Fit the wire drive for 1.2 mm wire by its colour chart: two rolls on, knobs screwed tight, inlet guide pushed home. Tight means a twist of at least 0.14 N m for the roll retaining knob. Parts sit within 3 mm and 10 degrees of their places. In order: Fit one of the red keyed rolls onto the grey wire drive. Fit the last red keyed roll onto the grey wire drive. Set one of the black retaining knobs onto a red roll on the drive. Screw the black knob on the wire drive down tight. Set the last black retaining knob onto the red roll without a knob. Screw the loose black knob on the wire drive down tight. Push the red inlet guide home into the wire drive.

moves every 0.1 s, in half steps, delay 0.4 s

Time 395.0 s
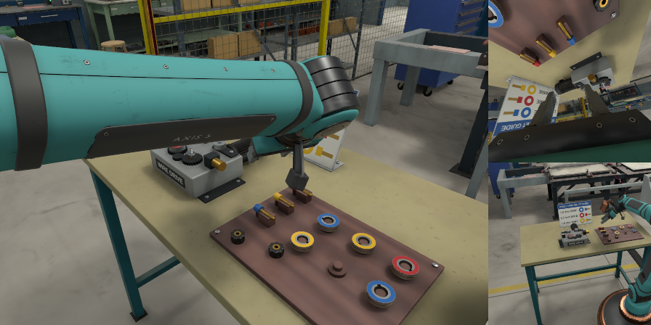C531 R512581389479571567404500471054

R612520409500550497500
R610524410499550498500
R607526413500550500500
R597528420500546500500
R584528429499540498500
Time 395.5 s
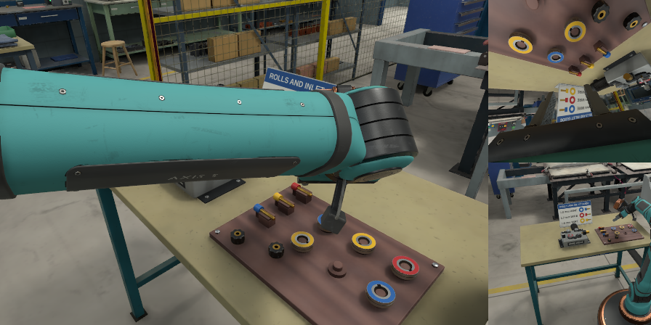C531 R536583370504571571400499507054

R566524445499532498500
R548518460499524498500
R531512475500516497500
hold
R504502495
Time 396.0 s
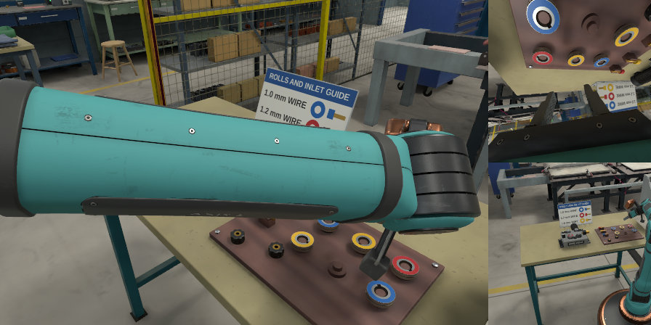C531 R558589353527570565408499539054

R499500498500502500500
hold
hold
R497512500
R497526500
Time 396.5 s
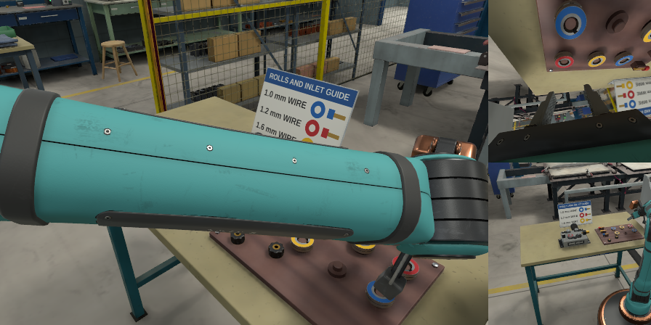C531 R564592347535570562413500549054

R497550500
R498564501
R497566500
R497558500
R497542500
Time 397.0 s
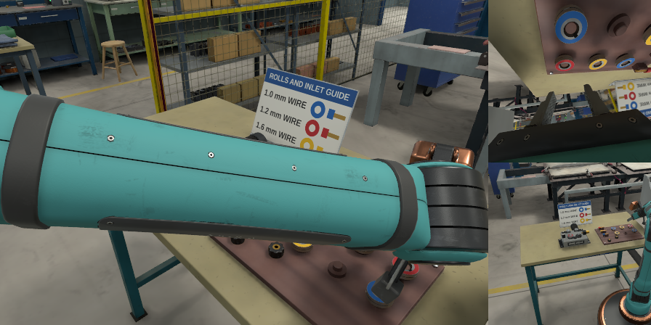C531 R564596347535570562413500550054

R499528498
R499514498
hold
hold
hold
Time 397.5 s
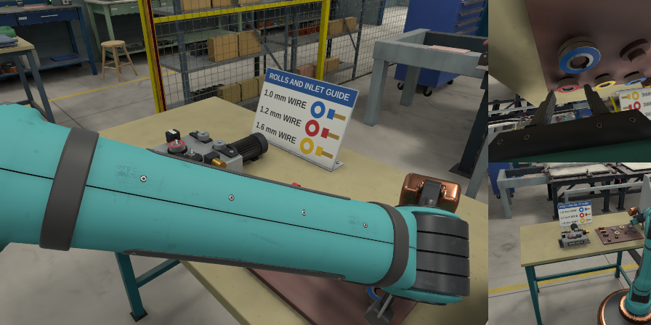C531 R564607347535570562413500550054

hold
hold
R498498501
R497498502
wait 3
R500498500500500500460
R500498500500500500460
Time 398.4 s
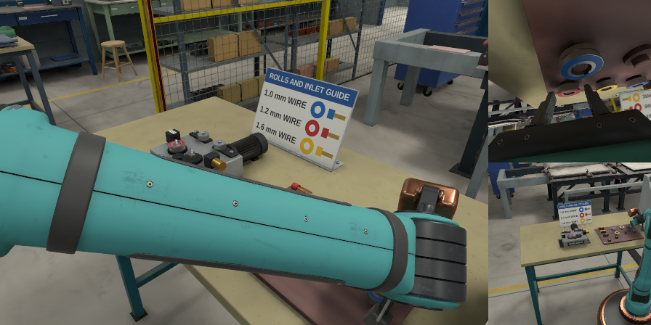C531 R564608348535570562413500550054

R499498498500500500460
hold
R497496500
R497488500
R497476500
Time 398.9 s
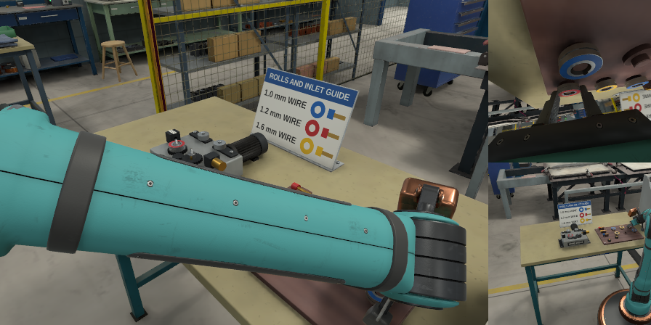C531 R564608348535570562413500550039

R494454502
R489434508
R470412524500502500500
R449402539500504500500
R427406556500506500500
R412418566500506500500
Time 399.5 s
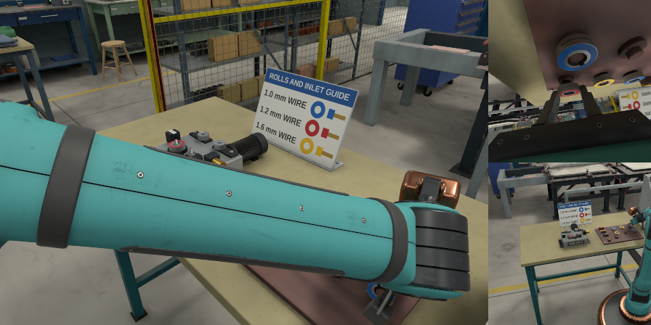C531 R563602348535570562413500550039

R403434575502506499500
R399444578502508499500
R395454581503508500500
R394460582503508500500
R395466581501506502500
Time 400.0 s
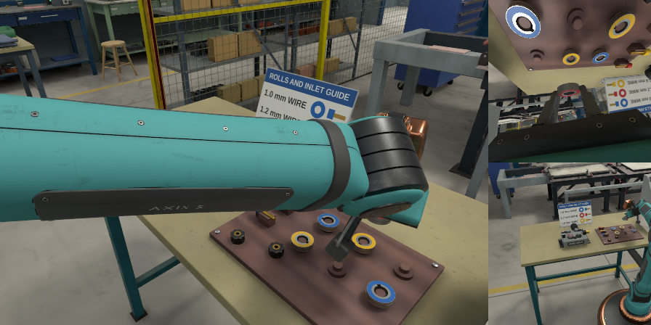C531 R551586358537571560415500553039

R397472579500506500500
R400476577500506500500
R401482579502506499500
R400484577503506500500
R400488580501506502500
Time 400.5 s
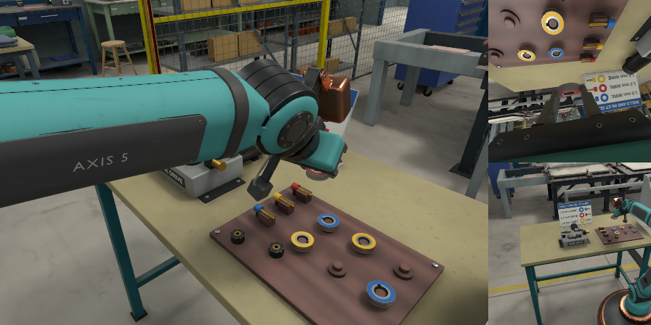C531 R529577375541571558419500558039

R399492578501506502500
R398494581501506502500
R395498583500506500500
R392502586500506500500
R392508586500506500500
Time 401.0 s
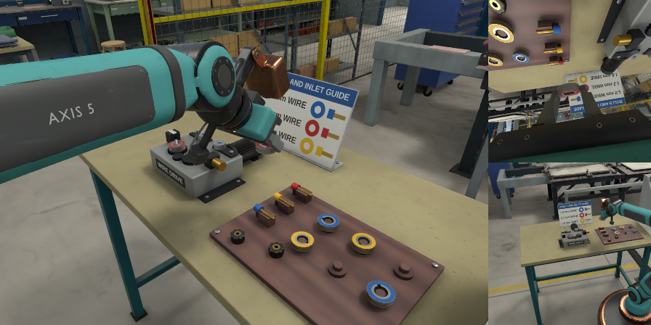C531 R509574391544570556422500562039

R393512585501506502500
R400516577501506502500
R413518568498506501500
R430518553
R451516538500504500500
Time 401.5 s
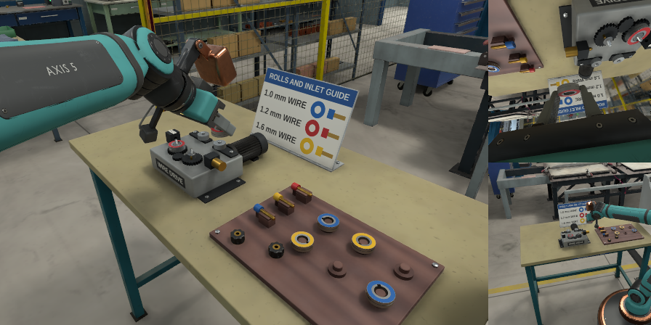C531 R487574408547570554425500566039

R468512523
hold
hold
hold
hold
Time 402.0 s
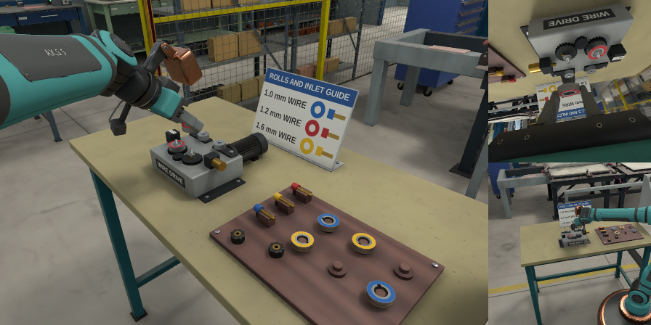C531 R470578421549570552428500569039

hold
R499498498
R500498497
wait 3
R498512497
R499526498
R499546498
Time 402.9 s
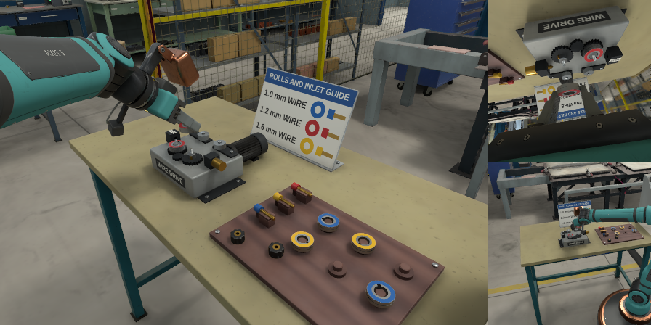C531 R470578422549570552428499569039

R499558498
R499560498
R499554496
R498540497502500499500
R499528496
R499518498
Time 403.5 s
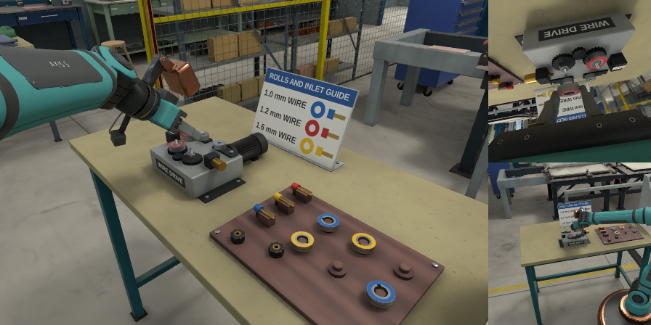C531 R470587422549570552428499569039

R499514498
R499512498
R499510498
hold
hold
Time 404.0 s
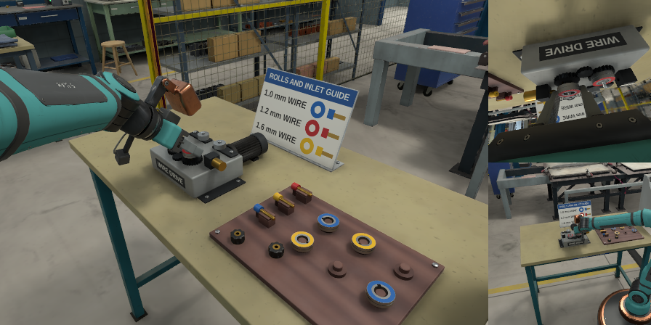C531 R470594421550569552428499569039

hold
R499500498500500500511
hold
hold
hold
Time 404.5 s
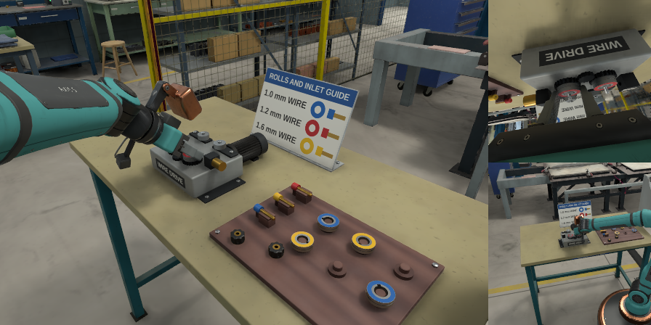C531 R470596421550569552428499569039

R500490497
R500476497
R503464488494496499500
R510458473488490497500
R519464452475478496492
R529476435463464493500
R535490423451450491500
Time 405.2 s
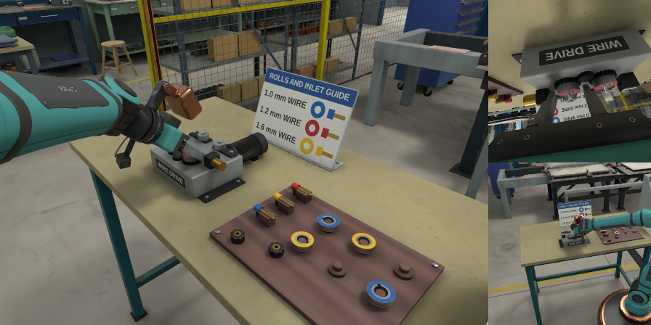C531 R470595421550570552428499569050

R538500416444442491500
R538508413443436492500
R537512411445432495500
R537516411447428499500
R537520411448426500500
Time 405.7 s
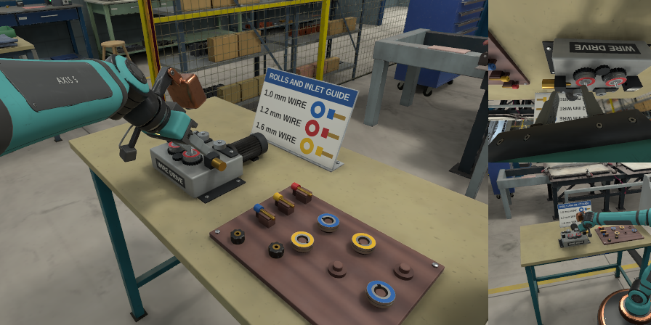C531 R475590410542579545415517549042

R537522411451424504500
R537524411455424506500
R538526413457422509500
R538528413459422512500
R536530420463424514500
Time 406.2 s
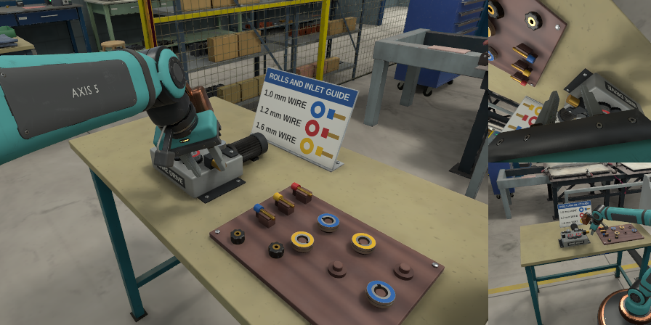C531 R484593392526592528405529492042

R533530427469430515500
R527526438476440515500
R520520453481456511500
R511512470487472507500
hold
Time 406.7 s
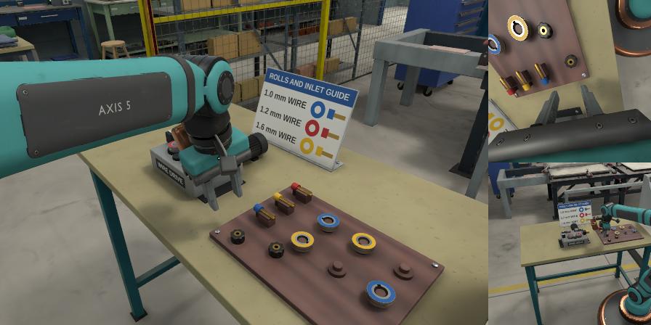C531 R492599374508599510424512436042

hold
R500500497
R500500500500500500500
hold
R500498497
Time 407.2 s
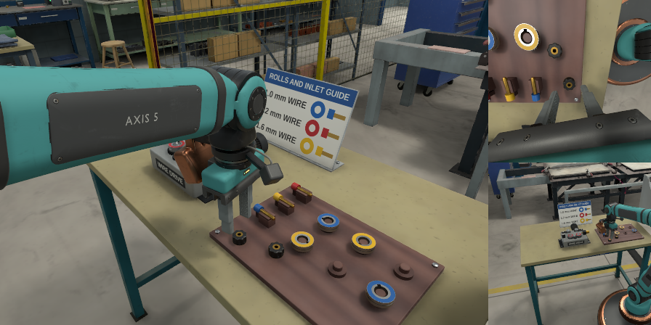C531 R495603367500600500442500418042

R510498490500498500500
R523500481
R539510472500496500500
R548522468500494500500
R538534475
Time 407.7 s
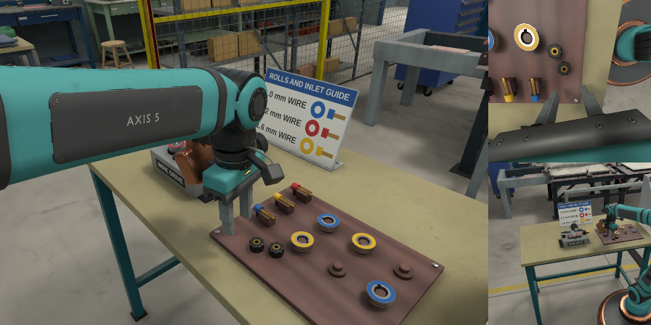C531 R496603367500600500443500418042

R521542485
R505536494
R500528497
hold
R499506498
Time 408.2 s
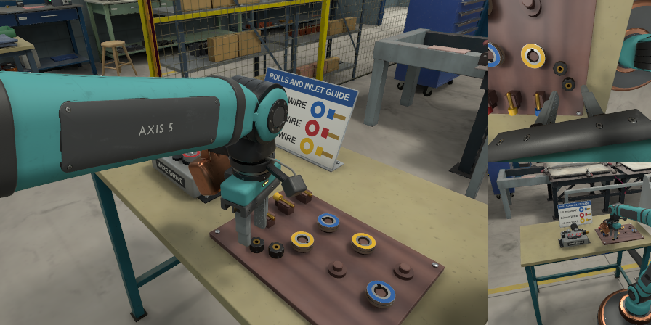C531 R504607362499600500446500416042

hold
hold
hold
R499498498500500500460
R499498498500500500460
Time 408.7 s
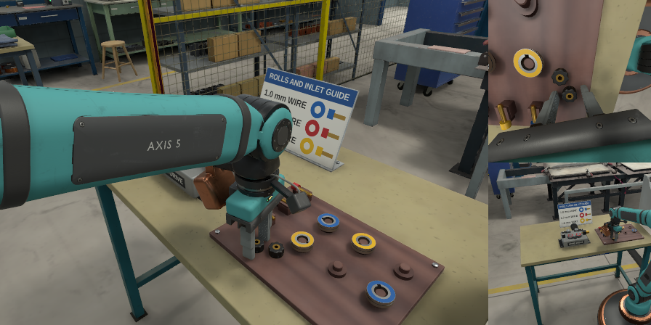C531 R504612361500600500446500416042

R500498500500500500462
hold
R498488501
R497472500500498500500
R493448507500490500500
R487430519500474500500
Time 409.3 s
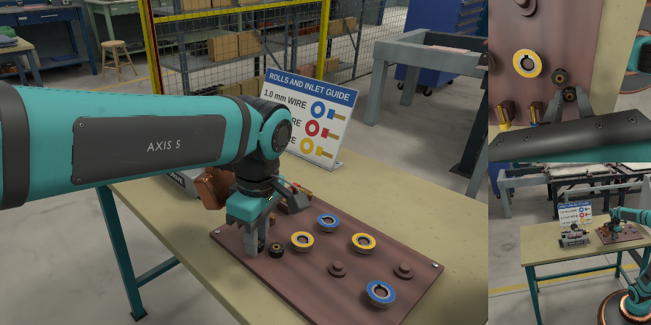C531 R504612361500600500446500416025

R473420542500454500500
R460418564500432500500
R446424586500418500500
R439436601500410500500
R434448610501406502500
